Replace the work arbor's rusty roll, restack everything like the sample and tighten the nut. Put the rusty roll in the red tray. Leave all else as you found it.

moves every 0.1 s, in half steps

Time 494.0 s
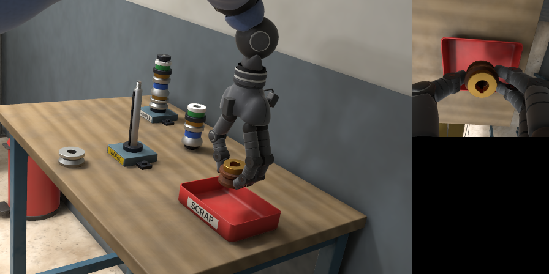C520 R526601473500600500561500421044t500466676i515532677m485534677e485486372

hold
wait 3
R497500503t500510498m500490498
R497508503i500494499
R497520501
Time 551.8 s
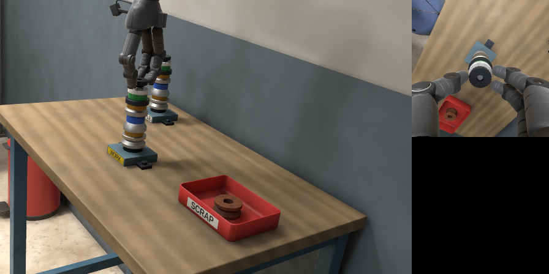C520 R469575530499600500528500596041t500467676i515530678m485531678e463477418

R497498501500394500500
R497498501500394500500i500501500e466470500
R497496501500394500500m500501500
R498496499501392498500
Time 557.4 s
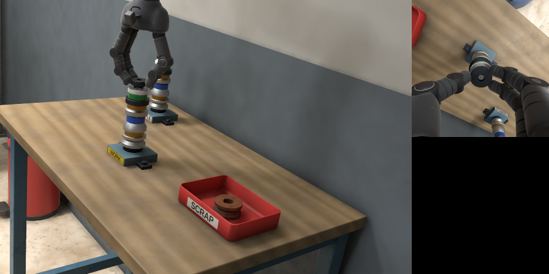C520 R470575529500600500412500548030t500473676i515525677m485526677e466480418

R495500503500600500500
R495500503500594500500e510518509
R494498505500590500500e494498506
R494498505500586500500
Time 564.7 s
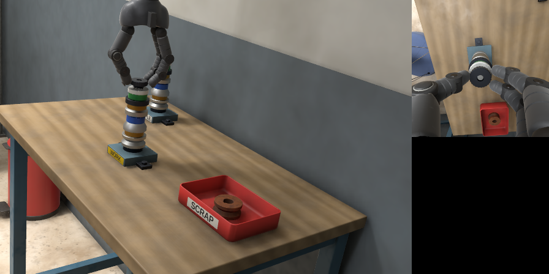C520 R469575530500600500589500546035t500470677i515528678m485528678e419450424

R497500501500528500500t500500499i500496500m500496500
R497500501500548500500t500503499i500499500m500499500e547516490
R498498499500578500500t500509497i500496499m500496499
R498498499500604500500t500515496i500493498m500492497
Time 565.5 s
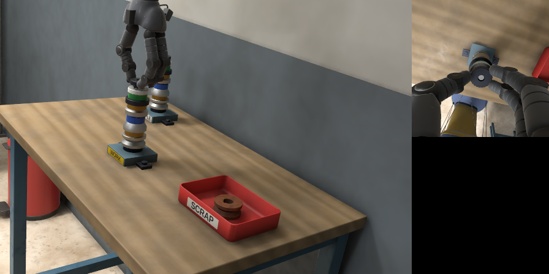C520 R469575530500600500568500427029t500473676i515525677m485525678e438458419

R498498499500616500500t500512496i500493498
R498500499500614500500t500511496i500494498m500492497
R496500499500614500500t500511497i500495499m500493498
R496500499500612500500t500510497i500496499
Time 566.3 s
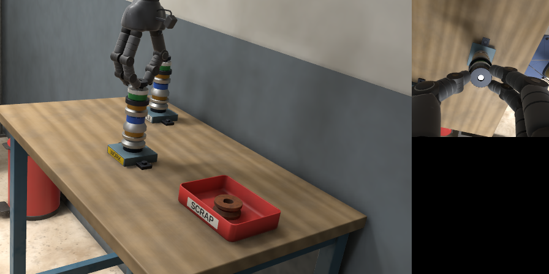C520 R469575530500600500429500429030t500472677i515524677m485525678e456471417

R496500501500602500500
R496500501500604500500
R494500500499604502500e529534509
R493500502500602500500
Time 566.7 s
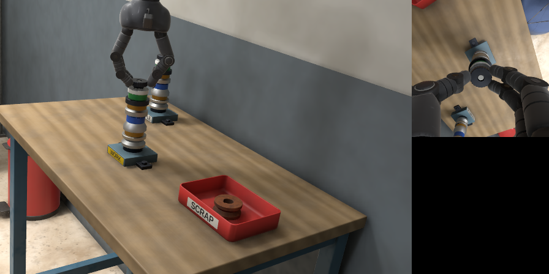C520 R470575529500600500400500498030t500472677i515524677m485525678e463477418

R495500503500604500500
R495500503500602500500
R495500503500602500500e522532511
R495500503500602500500e514524509
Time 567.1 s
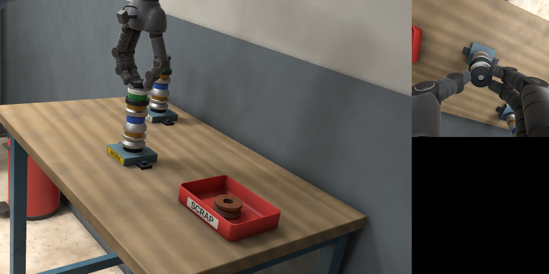C520 R469575529500600500425500567030t500472677i515525677m485525678e468483419

R495500503500598500500t500510497m500494498e500504506
R495500503500592500500e498502506
R495500503500588500500
R497500503502588501500e507512504
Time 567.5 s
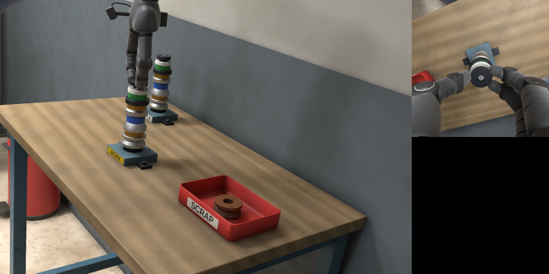C520 R469575529500600500483500599030t500472677i515525677m485525678e469485419

R497500503502588501500e497498503
R497500503500590500500e493494502
R497500503500596500500
R497500503500596500500e509514505
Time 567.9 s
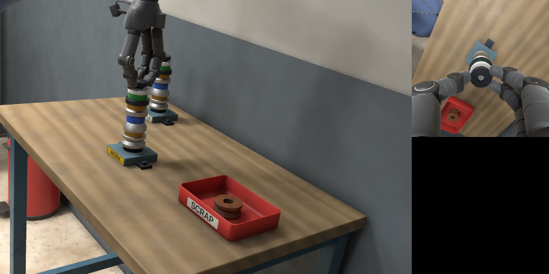C520 R469575529500600500549500587030t500472677i515525677m485525678e469485419

R499500504502580501500e496496501
R499500504501558498500e485482500
R497498501501530498500
R499500502500510500500
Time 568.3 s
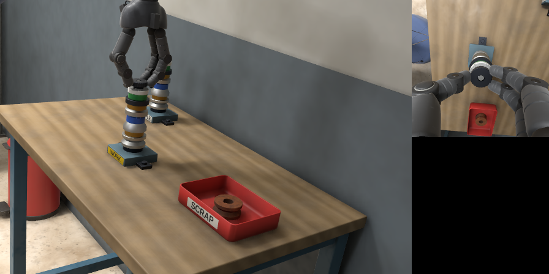C520 R469575529500600500576500565030t500472677i515525677m485525678e467482419

R499500502
hold
R497498501500500500500
hold
hold
hold
R497498501500500500500
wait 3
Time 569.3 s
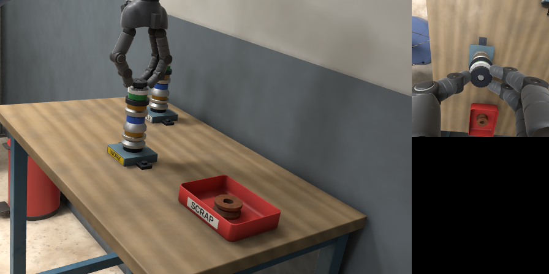C520 R469575529499600500577501564030t500472677i515525677m485525678e467483419

R497498501501494498500e495496503
R499500502501490498500t500504499i500498500m500497500e489488501
R499500502501486498500t500499500i500501500m500501500e485484502
R499498502500480500500t500498500i500502500m500502500
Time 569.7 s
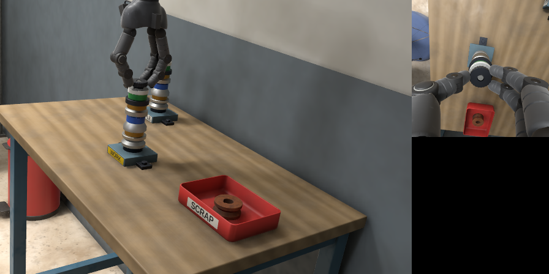C520 R469575529500600500571500570032t500471677i515525678m485526678e465480418

R497500501500464500500t500497500i500504500m500504500
R497500501500448500500t500497500i500504500m500505500
R496498501501424498500t500497500i500504500
R496496501501404498500
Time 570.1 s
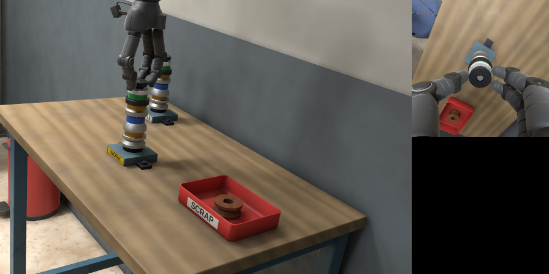C520 R469576530500600500534500594040t500467677i515530678m485530678e463478418

R496494501500396500500i500502500e470472501
R497496501500394500500i500502500m500501500
R497496501500394500500e466468502
R498498499500394500500
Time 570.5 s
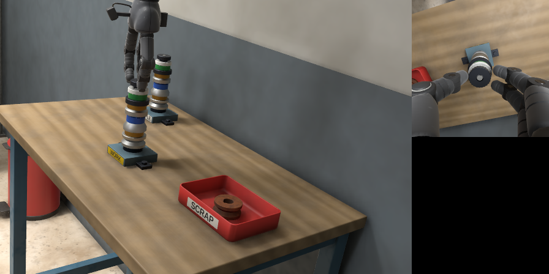C520 R469575530500600500458500591042t500466677i515532678m485531678e456471418

R498498499500392500500m500501500
R497498501501390498500e459470504
R497496501501388498500
R496496501500390500500
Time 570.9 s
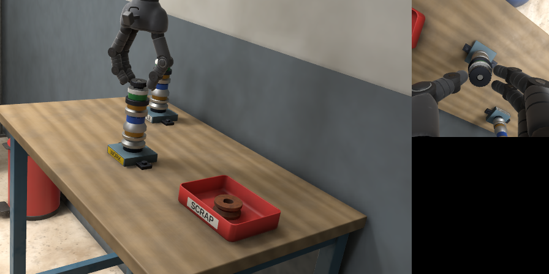C520 R469575530500600500405500533043t500466677i515532678m485532678e448464418

R497498501500388500500e456474507
R497498501500386500500
R497496501501384498500
R496496501500384500500e453476510
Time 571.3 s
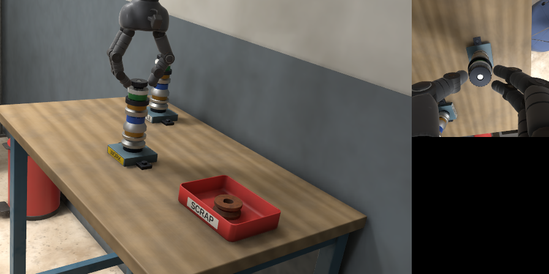C520 R469575530500600500412500452043t500466677i515532678m485532678e437458419

R498496499500384500500
R498498499502382501500
R497498501502382501500e453484515
R497496501501384498500
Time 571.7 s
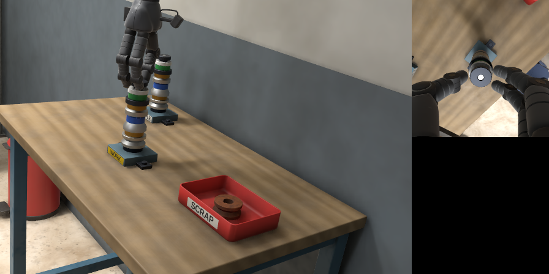C520 R469575530500600499480499402043t500466677i515532678m485532678e426453422

R496496501501386498500
R496498499500392500500
R498498499500400500500e484498512
R497498501500404500500e501502504
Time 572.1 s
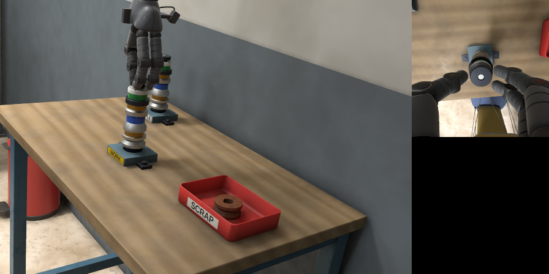C520 R469575530500600499554499416043t500466677i515532678m485532678e417450425

R500498500502404501500e506504500
R498498499500402500500e506504502
R496496501500402500500e506504502
R496496501500402500500e505504504
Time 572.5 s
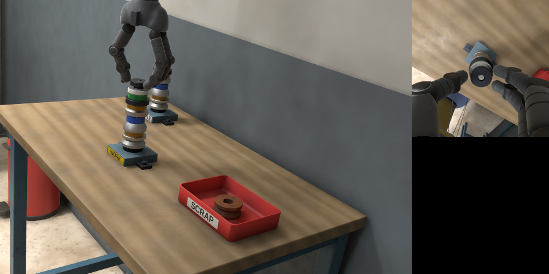C520 R469575530500600500596500472043t500466677i515532678m485532678e417450425

R498498499500404500500e505504504
R497498501501404498500e505504504
R497498501501412498500e505504504
R497498501500428500500e505506506
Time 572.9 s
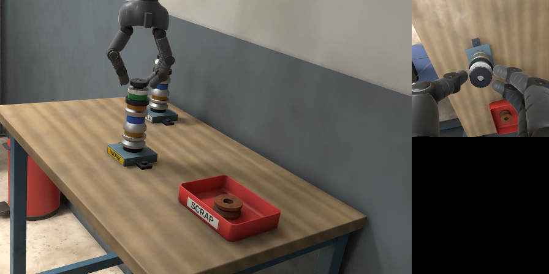C520 R469575530500600500593500537043t500466677i515532678m485532678e417450425

R498498499500454500500e505504506
R498498499500480500500
hold
hold
Rt500502499
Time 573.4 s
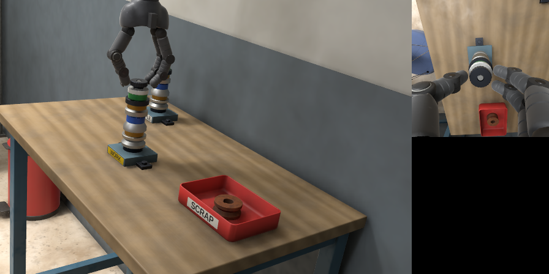C520 R469575530500600500587500550043t500466677i515532678m485532678e417450425

R497498501t500506499i500496500m500496500e511506504
R497498501498504499500t500505500e516508501
R497498501500508500500t500504500m500496500e521508498
R498500499500514500500t500499500i500496500m500496500e522508496
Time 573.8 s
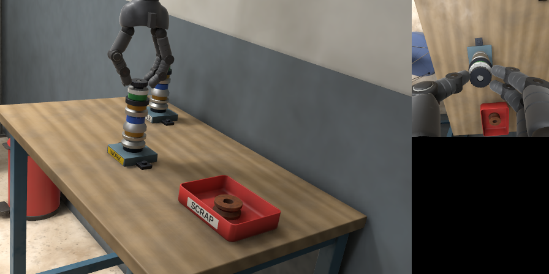C520 R469575530500600500589500546035t500470677i515528678m485528678e420451424

R498500499500530500500i500496500m500496500e531512495
R497498501500548500500t500505499i500498500m500498500e549518490
R497498501500578500500t500514496i500494498m500493498
R498500499498604499500t500521493i500489496m500487496
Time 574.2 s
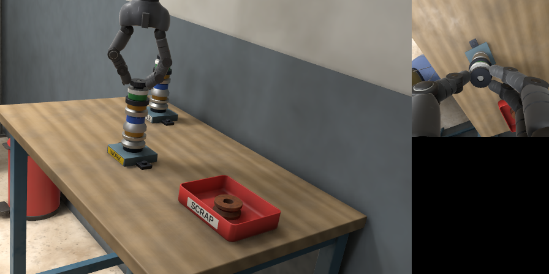C520 R469575530499600500600501504030t500472676i515524677m485526678e428453421

R498498499498616499500i500489496
R498498499500618500500t500517494i500490497m500487496
R498498499500620500500t500516495m500488496
R498498499500618500500t500515496i500491498
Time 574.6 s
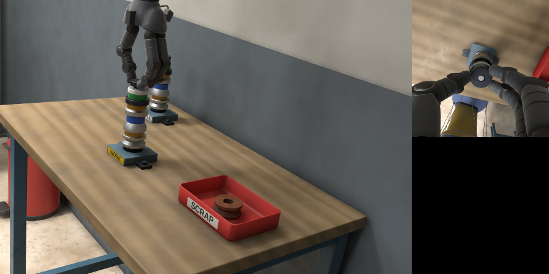C520 R469575530500600500568501426029t500473676i515524677m485525677e439458418

R496498499498616499500t500514496i500492498m500489497
R496500499498614499500t500513496i500493498m500490497
R496500499500614500500m500491497
R496500499500612500500t500512496i500494498m500492497
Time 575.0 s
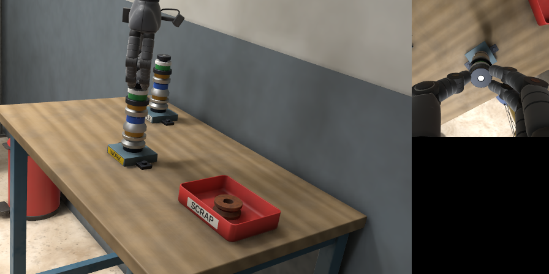C520 R470575530500600501490501400029t500473676i515524677m485525677e450465417

R494500498499602502500i500495499m500492498
R494500500499592502500t500511497e527528508
R494500500498588499500
R494500500498594499500e522526511
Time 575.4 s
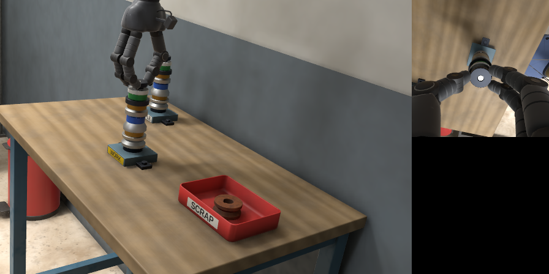C520 R469575529500600500429500429029t500472677i515523677m485525678e457471417

R495500503500602500500m500493498
R495500503500604500500i500496499m500494498
R493500502499604502500t500511497e528536511
R493500502499604502500t500510497i500496499
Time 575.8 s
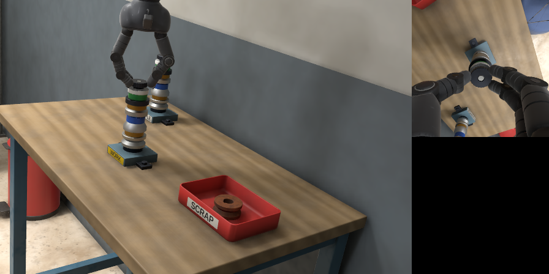C520 R470575529500600500400500498029t500473677i515524677m485525678e463477418

R495500503500602500500
R495500503500602500500t500509497e524532512
R494500505500602500500
R494500505500602500500e515526511
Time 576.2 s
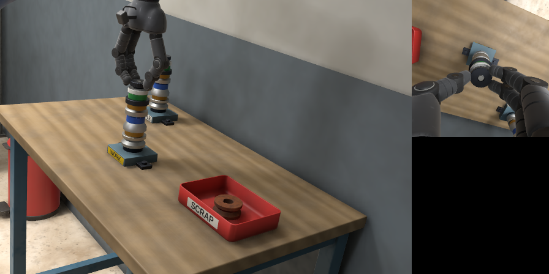C520 R469575529500600500426500567030t500472676i515524677m485525677e468483418

R496502505500596500500e500504506
R496500505500592500500t500511497m500493498e498500506
R497500503500588500500i500495499
R497500503500588500500e507514504
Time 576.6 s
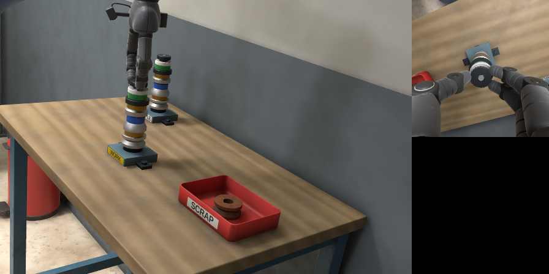C520 R469575529500600500484500599029t500473676i515524677m485525677e469485419

R497500503500588500500e495498503
R497500503501590498500e491492501
R499500504503596499500
R499500504502596501500e509514505
